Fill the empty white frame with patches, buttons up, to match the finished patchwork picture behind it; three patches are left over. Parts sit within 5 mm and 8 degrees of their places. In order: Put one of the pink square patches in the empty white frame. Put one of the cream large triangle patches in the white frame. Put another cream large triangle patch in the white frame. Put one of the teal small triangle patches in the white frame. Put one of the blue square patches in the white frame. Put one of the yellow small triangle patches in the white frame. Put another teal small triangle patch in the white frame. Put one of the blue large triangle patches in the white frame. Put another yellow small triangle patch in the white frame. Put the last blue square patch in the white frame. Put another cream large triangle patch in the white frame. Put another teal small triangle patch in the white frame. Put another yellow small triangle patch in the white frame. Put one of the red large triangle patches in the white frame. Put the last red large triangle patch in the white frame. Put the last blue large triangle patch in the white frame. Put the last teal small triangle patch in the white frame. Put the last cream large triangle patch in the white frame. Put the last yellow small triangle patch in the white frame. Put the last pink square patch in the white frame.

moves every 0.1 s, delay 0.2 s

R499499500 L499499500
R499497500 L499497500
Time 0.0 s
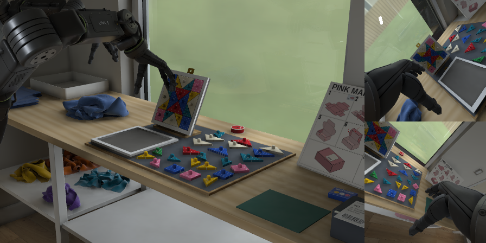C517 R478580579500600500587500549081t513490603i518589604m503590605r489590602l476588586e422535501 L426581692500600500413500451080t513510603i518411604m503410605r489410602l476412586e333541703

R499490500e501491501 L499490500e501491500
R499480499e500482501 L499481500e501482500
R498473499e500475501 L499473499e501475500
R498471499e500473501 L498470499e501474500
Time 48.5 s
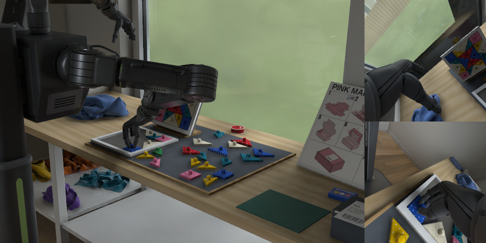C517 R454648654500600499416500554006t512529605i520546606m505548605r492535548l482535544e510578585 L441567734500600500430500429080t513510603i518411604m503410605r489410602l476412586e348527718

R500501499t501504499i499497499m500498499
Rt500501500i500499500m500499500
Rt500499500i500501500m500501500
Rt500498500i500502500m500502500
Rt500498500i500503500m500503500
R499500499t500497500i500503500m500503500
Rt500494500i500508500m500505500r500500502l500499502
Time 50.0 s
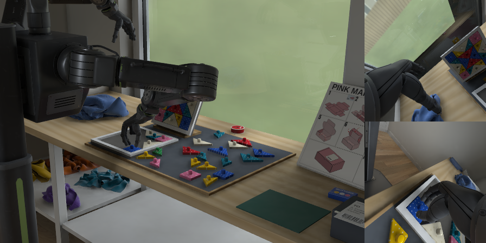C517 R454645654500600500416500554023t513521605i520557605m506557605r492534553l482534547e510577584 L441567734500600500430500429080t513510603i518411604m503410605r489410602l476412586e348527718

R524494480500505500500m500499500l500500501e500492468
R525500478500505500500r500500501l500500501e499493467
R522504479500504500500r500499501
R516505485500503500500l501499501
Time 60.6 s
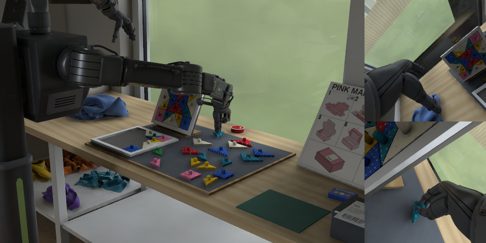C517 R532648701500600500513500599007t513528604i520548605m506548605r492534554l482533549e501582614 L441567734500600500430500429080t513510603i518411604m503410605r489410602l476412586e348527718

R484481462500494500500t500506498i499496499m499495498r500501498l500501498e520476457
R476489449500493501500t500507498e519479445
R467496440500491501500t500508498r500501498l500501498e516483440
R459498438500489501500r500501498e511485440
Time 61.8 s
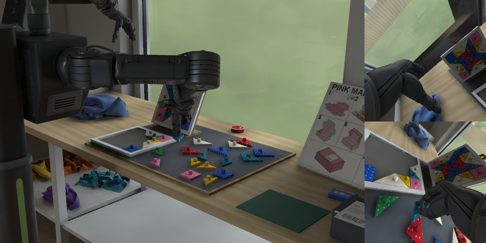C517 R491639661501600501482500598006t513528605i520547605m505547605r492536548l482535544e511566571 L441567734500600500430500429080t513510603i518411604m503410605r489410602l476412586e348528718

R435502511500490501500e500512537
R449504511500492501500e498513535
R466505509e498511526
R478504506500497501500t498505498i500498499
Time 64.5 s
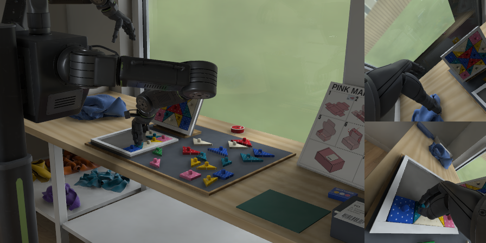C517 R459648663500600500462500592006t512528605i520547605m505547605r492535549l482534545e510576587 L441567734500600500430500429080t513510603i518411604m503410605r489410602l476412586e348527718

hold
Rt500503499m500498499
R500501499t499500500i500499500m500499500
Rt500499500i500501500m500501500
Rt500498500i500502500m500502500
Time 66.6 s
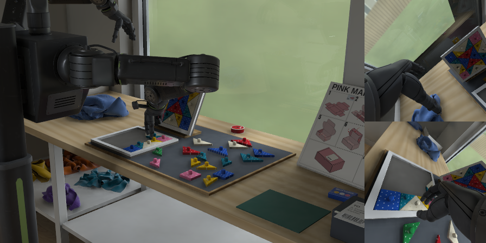C517 R472640662500600500480500598022t512522605i520556606m505557606r492534555l482533550e511570579 L441567734500600500430500429080t513510603i518411604m503410605r489410602l476412586e348527718

R567500493500528499500
R568501492500528499500
R568502492500528499500e499498491
R567504493500528499500
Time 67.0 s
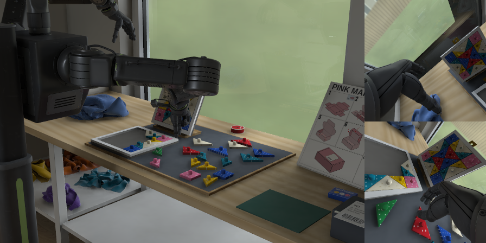C517 R496639660500600500514500599022t512522605i520556606m505557606r492534555l482533550e511570569 L441567734500600500430500429080t513510603i518411604m503410605r489410602l476412586e348527718

R566505493500528499500
R558506494500524499500
R547507495500520499500
R532506497500514499500
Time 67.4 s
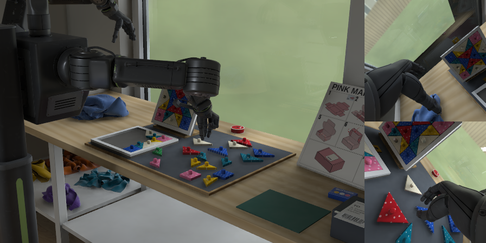C517 R520641657500600500546500589022t512522605i520556606m505557606r492534555l482533550e510570566 L441567734500600500430500429080t513510603i518411604m503410605r489410602l476412586e348528718

R519504498500509499500
R509502499
hold
hold
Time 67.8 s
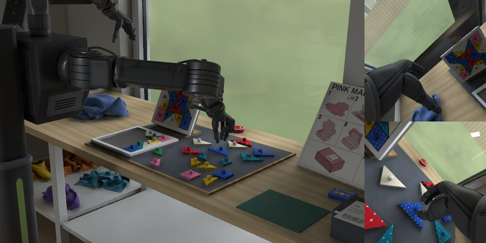C517 R532643656500600500560500580022t512522605i520556606m505557606r492534555l482533550e511571567 L441567734500600500430500429080t513510603i518411604m503410605r489410602l476412586e348528718

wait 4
R498499500
hold
hold
hold
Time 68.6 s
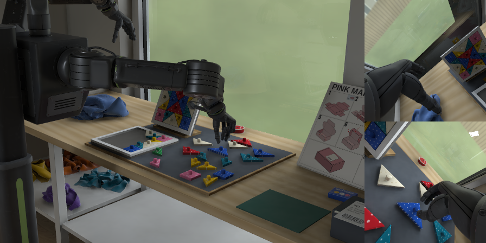C517 R532643657500600500561500579022t512522605i520556606m505557606r492534555l482533550e511572568 L441567734500600500430500429080t513510603i518411604m503410605r489410602l476412586e348528718

R499506499
R499512499
R499516499
R499515499t500504500i500496500m500496500
R499512499t500506500i500494500m500494500
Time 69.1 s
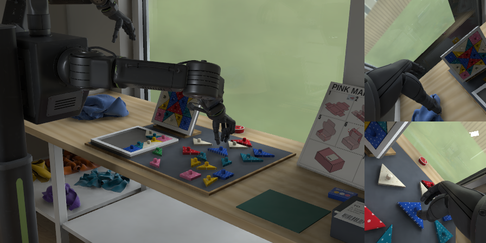C517 R532645656501600500561500580022t512522605i520556606m505557606r492534555l482533550e511573568 L441567734500600500430500429080t513510603i518411604m503410605r489410602l476412586e348528718

R499508499t500506500i500494500m500494500
Rt500506500i500494500m500494500
R499501500t500506500i500494500m500494500
Ri500494500m500494500
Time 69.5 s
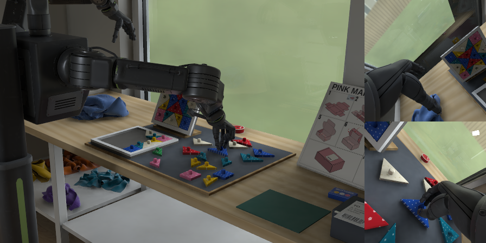C517 R532650656500600500561500580012t512527605i520551606m505552606r492534555l482533550e510575569 L441567734500600500430500429080t513510603i518411604m503410605r489410602l476412586e348528718

Rt501505498i500497498m500498498
Rt501510496i499497498m500496497r500500498l500500498
R499500499l501500498
Rt501509497r500500497
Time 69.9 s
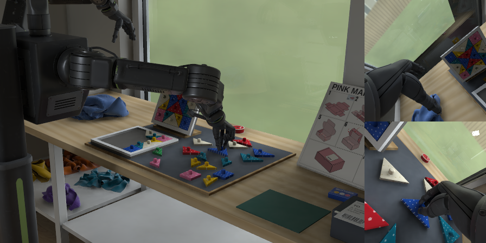C517 R532650656501600500561500580006t512529606i520547606m505549607r492534555l482533550e510575569 L441567734500600500430500429080t513510603i518411604m503410605r489410602l476412586e348528718

R499497499t501508498i499496499l501500498
R499487499
R497477500500499500500r500500498l500500498
R490472502500494500500
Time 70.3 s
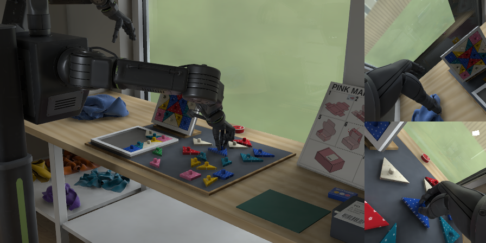C517 R532650656500600500561500580006t513530604i520548606m506549606r492534552l483533548e510575569 L441567734500600500430500429080t513510603i518411604m503410605r489410602l476412586e348528718

R481474505500489500500
R469481509500481500500r500501498l500501498
R458489511500474500500e501492504
R449495514500468501500e502491510
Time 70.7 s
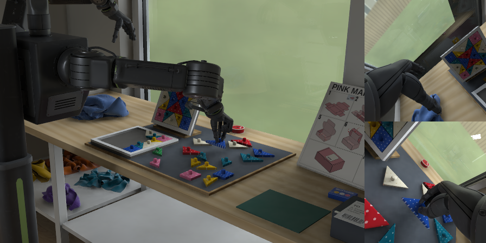C517 R529642657501600500556500583006t513530605i520548606m506549606r492533551l482533546e510572567 L441567734500600500430500429080t513510603i518411604m503410605r489410602l476412586e348528718

R444499515500465501500
R442500516500464501500r499501499l500501499
R440499516500463501500
R440500516500463501500
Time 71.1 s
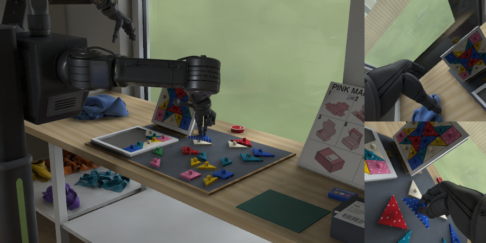C517 R513639662501600500523500597006t513530605i520548606m506549606r492534549l482534545e511569569 L441567734500600500430500429080t513510603i518411604m503410605r489410602l476412586e348528718

R440500516500463501500
R440500516501463501500e500499536
R440499516501462501500
R440499516500462500500
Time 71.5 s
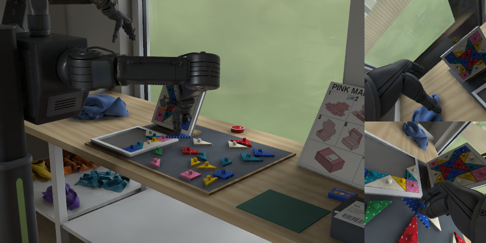C517 R492640667500600500478501598006t513530605i520548606m506549606r491535548l482535544e511568577 L441567734500600500430500429080t513510603i518411604m503410605r489410602l476412586e348528718

R442500516500464500500
R449502513500469501500
R459504510500475501500
R472505507500483501500
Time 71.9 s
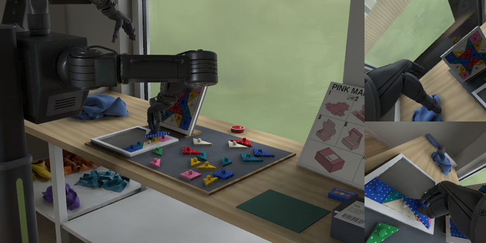C517 R471639673501600500437501578006t513530605i520548606m506549606r491535548l482535544e510569591 L441567734500600500430500429080t513510603i518411604m503410605r489410602l476412586e348528718

R483504504501489501500
R492503501
hold
R499500499
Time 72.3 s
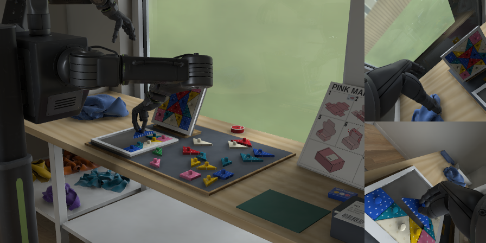C517 R459641676500600500420500560006t513530605i520548606m506549606r491535548l482535544e508573600 L441567734500600500430500429080t513510603i518411604m503410605r489410602l476412586e348528718

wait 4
R501499499
hold
hold
hold
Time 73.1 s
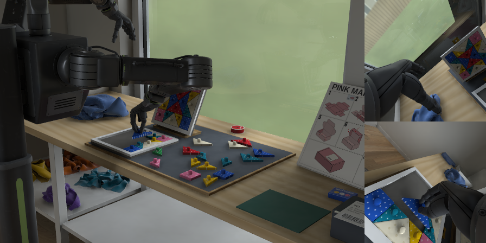C517 R459642677499600500419499559006t513530605i520548606m506549606r491535548l482535544e508574601 L441567734500600500430500429080t513510603i518411604m503410605r489410602l476412586e348528718

R499506498500497500500
R499512497500495500500e498508504
R500516497e498508504
R500515498
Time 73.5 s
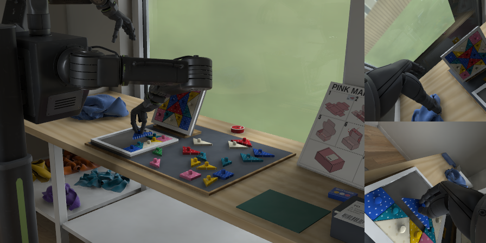C517 R459643676499600500418499557006t513530605i520548606m506549606r491535548l482535544e508575601 L441567734500600500430500429080t513510603i518411604m503410605r489410602l476412586e348528718

R501510498
R501506497
R501503497
R501502497
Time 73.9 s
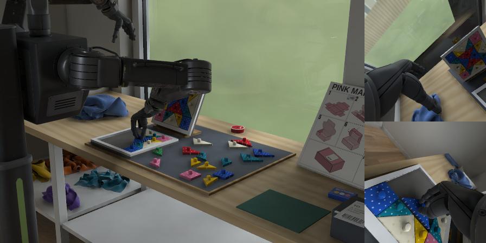C517 R459647676499600500417499555006t513530605i520548606m506549606r491535548l482535544e507577602 L441567734500600500430500429080t513510603i518411604m503410605r489410602l476412586e348528718

hold
hold
hold
Rt500506498i499497499m500497499
R500500499t500502500i500499500m500499500
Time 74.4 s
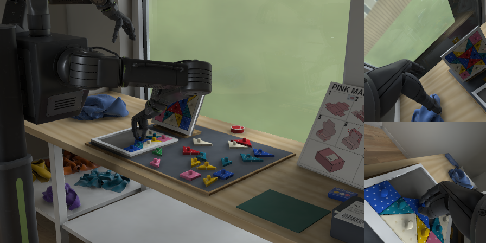C517 R460648675499600500417499555006t513530605i520548606m506549606r491535548l482535544e507578601 L441567734500600500430500429080t513510603i518411604m503410605r489410602l476412586e348528718

Rt500499500i500501500m500501500
Rt500499500i500501500m500501500
Rt500498500i500502500m500502500
R499500499t500497500i500503500m500503500
R499500499t500495500i500507500m500506500r500500501l500500501
Rt500494499i500505499m500505499l500499503
Rm500502499r500499505
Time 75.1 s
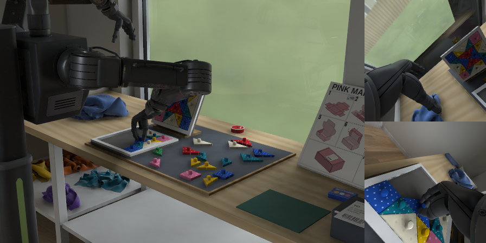C517 R460648675499600500417499555012t512527605i520551606m506552606r491535548l482535544e507578601 L441567734500600500430500429080t513510603i518411604m503410605r489410602l476412586e348528718

Rt500498500l501498504
R500495499t500498500i500502500m500501500r500500503
R500486498t500499500r500500502
R504480494i500501500r500500502l500500501
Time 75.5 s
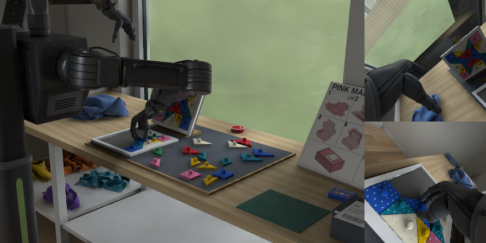C517 R460649675499600500417499555021t512522604i520555605m506556605r491534553l482533548e507578601 L441567734500600500430500429080t513510603i518411604m503410605r489410602l476412586e348528718

R511479488500501499500l500500501
R522482478500503500500l500500501
R534486467500504500500r500500501e509490456
R544490457500505500500e507493446
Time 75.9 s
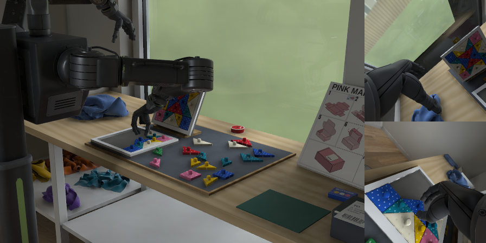C517 R462642673500600500417500556023t512522604i520557605m506557605r491534555l482533549e509575598 L441567734500600500430500429080t513510603i518411604m503410605r489410602l476412586e348528718

R550495451499506500500e503497441
R553498448499506500500e499499438
R554501447499506500500e495498440
R554504446500506500500
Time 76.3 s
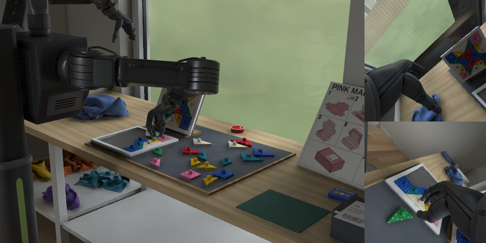C517 R478639658500600501421499561023t512522604i520557605m506557605r492534555l482533550e511572580 L441567734500600500430500429080t513510603i518411604m503410605r489410602l476412586e348528718

R555506446500507500500
R550508450499506500500
R542507458499505499500
R531507469499504499500
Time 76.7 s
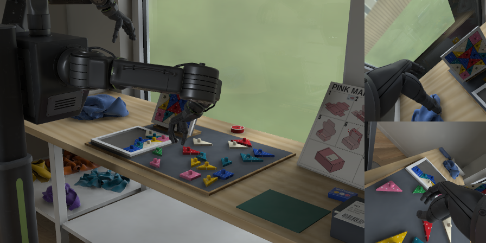C517 R497640640499600501426499567023t512522604i520557605m506557605r492534555l482533550e509572559 L441567734500600500430500429080t513510603i518411604m503410605r489410602l476412586e348528718

R520506480
R510504489
R504501495
hold
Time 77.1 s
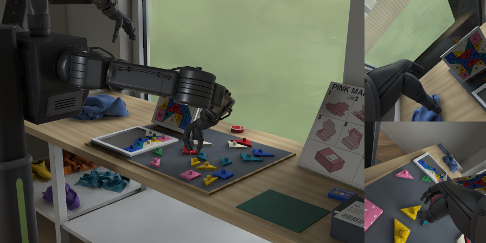C517 R508643629500600501429499570023t512522604i520557605m506557605r492534555l482533550e506573549 L441567734500600500430500429080t513510603i518411604m503410605r489410602l476412586e348528718

hold
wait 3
R499500501
R498500501
hold
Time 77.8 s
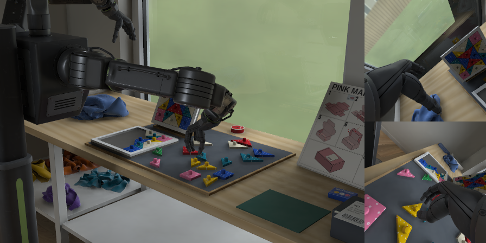C517 R509643629500600500429500570023t512522604i520557605m506557605r492534555l482533550e505573549 L441567734500600500430500429080t513510603i518411604m503410605r489410602l476412586e348528718

hold
hold
R499505499
R499512499
R499515499
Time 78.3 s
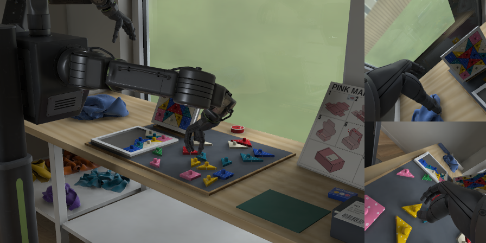C517 R509643629500600500429500570023t512522604i520557605m506557605r492534555l482533550e505573549 L441567734500600500430500429080t513510603i518411604m503410605r489410602l476412586e348528718

R500515500t500502500i500498500m500497500e503502508
R500511500t500504500i500496500m500495500
R499507500
R499503499t500504500i500496500m500495500
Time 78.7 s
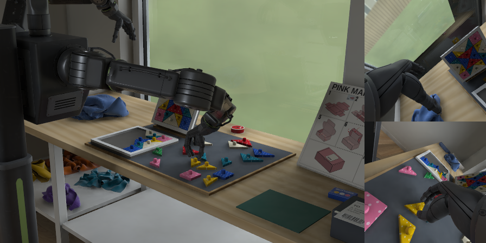C517 R509648629500600500429500570022t512522604i520556605m506556605r492534555l482533550e506574550 L441567734500600500430500429080t513510603i518411604m503410605r489410602l476412586e348528718

R499501499t500503500i500496500m500495500
Rt500503500i500496500m500495500
Rt500504500i500495500m500495500
Rt500500501i500495500m500499500
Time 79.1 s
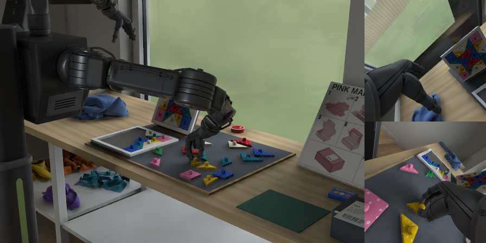C517 R509650629500600500429500570012t513527604i520551605m506550605r492534555l482533550e506575551 L441567734500600500430500429080t513510603i518411604m503410605r489410602l476412586e348528718

Rt500499500i500495500
Rt500503499i499499500m499497499
R499498500t501508497i499499499m499496498r500500499l500500499
R499488500t501507498i499500499m500497499r500500497l501500498
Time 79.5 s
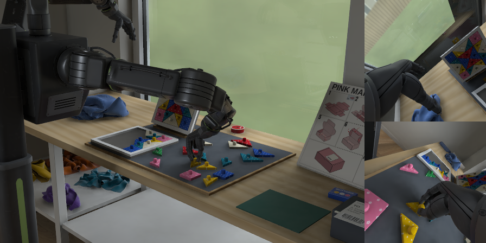C517 R509650629500600500429500570009t513526605i521547606m506548606r492534555l482533550e506574551 L441567734500600500430500429080t513510603i518411604m503410605r489410602l476412586e348528718

R497477501i499498499m500497499
R489472505i499497499l501500498
R478474512t500506499r500500498
R463481521l500501499
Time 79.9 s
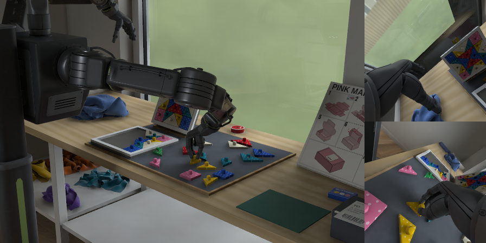C517 R509647629500600500429500570007t513528604i520548605m505547605r492534553l482533548e506573550 L441567734500600500430500429080t513510603i518411604m503410605r489410602l476412586e348528718

R451490529r500501498l500501499
R441495535l500501499e510499529
R435498538500499501500e512498538
R432499539t500507498i499496499m500496498r500500499l500500499e512498548
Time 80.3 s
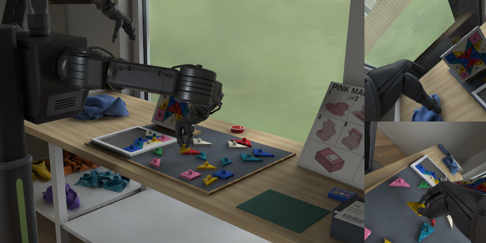C517 R498640635501600500429500570006t513528605i520548605m505547606r492534551l482533547e507572552 L441567734500600500430500429080t513510603i518411604m503410605r489410602l476412586e348528718

R431499540
R430499540t500508497r500501498l500501498
R432499539
R441502533
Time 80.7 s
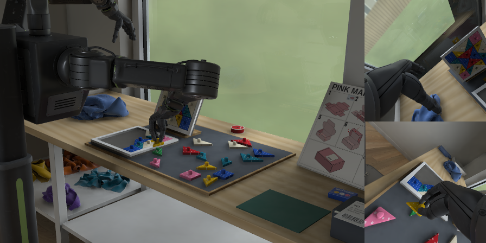C517 R475639649500600499428501570006t513528605i520548606m505547605r492535550l482534546e511571567 L441567734500600500430500429080t513510603i518411604m503410605r489410602l476412586e348528718

R452504526t500507498e495506551
R467505518501499500500e495506536
R480505511e496505523
R490503505e498503511
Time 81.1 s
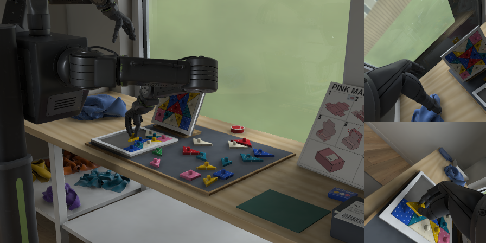C517 R453640662500600499428501570006t513529604i520548606m505547605r492536549l482535544e511573588 L441567734500600500430500429080t513510603i518411604m503410605r489410602l476412586e348528718

Re499500505
hold
hold
hold
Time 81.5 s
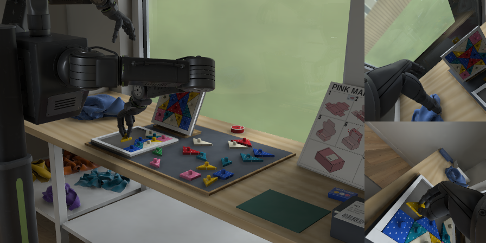C517 R448641665500600500428500569006t513528604i520548606m505546605r492536549l482535544e509574595 L441567734500600500430500429080t513510603i518411604m503410605r489410602l476412586e348528718

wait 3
R500500498
hold
hold
R500499499t499507498
hold
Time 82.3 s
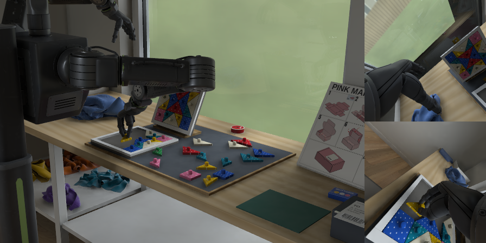C517 R448641664500600500428500569006t513528604i520548606m505546605r492536549l482535544e510574594 L441567734500600500430500429080t513510603i518411604m503410605r489410602l476412586e348528718

hold
R500506499500495500500
R500512498500491500500
R499515498500492500500
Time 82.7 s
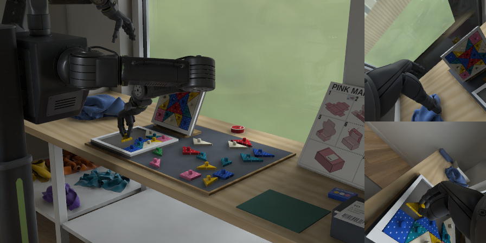C517 R448641664500600500428500569006t512528604i520547606m505546605r492536549l482535544e510573594 L441567734500600500430500429080t513510603i518411604m503410605r489410602l476412586e348528718

R500514499
R500511498
R501507497
R501503497
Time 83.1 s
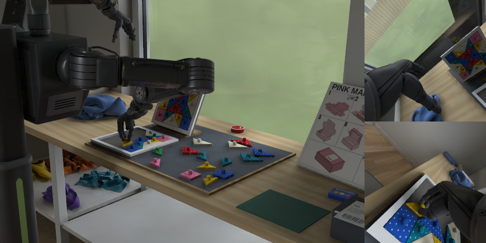C517 R448646664500600500422500563006t512528604i520547606m505546605r492536549l482535544e509576596 L441567734500600500430500429080t513510603i518411604m503410605r489410602l476412586e348528718

R501501498
hold
hold
hold
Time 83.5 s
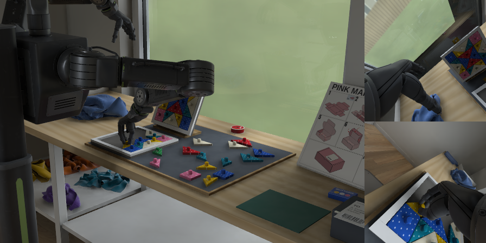C517 R449648664500600500422500563006t512528604i520547606m505546605r492536549l482535544e509577595 L441567734500600500430500429080t513510603i518411604m503410605r489410602l476412586e348528718

R500500499t500504499i500498499m500498499
R500501499t500501500i500499500m500499500
Rt500499500i500501500m500501500
Rt500498500i500502500m500502500
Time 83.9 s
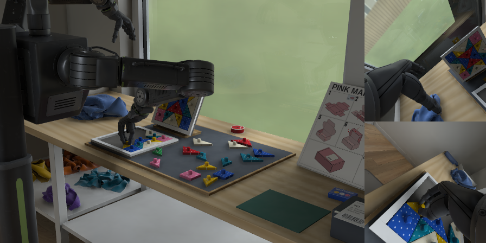C517 R449648664500600500422500563007t512528604i520548605m505547605r492536549l482535544e509577595 L441567734500600500430500429080t513510603i518411604m503410605r489410602l476412586e348528718

Rt500498500i500503500m500503500
Rt500497500i500503500m500503500
Rt500496500i500506500m500507500r500499502l500499502
Rt500498500r500499504
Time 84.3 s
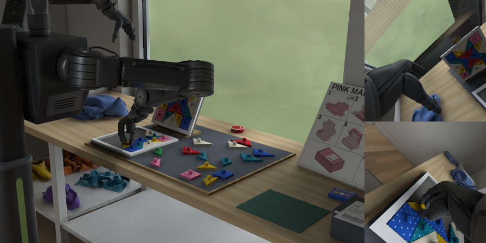C517 R449648664500600500422500563011t512526604i520550606m505549606r492536549l482535544e509577595 L441567734500600500430500429080t513510603i518411604m503410605r489410602l476412586e348528718

Ri500503500m500504500r500500503
R499498499t501500500i500502500m500502500r500500503l500500501
R500491499t501499500i500502500m500502500l500500501
R502483497l500500501
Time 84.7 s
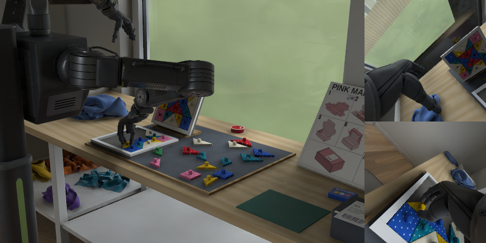C517 R449648664500600500422500563019t512523604i520555606m505555605r492535552l482534546e509577595 L441567734500600500430500429080t513510603i518411604m503410605r489410602l476412586e348528718

R509479492500503500500t500499500r500500502l500500501
R518480484500506500500l500500501
R533484474500511500500l500500501
R545489465500514500500r500499501l500500501e504489437
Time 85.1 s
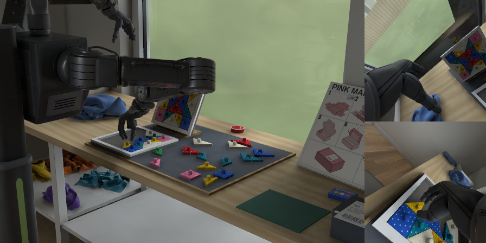C517 R451643662500600500423500564022t513522604i520557606m505557606r492535554l481534547e510575593 L441567734500600500430500429080t513510603i518411604m503410605r489410602l476412586e348528718

R555494458500517500500l501499502e498492427
R561497454500519500500l501499502e491493423
R563499452500521500500e484495424
R564500451500521500500
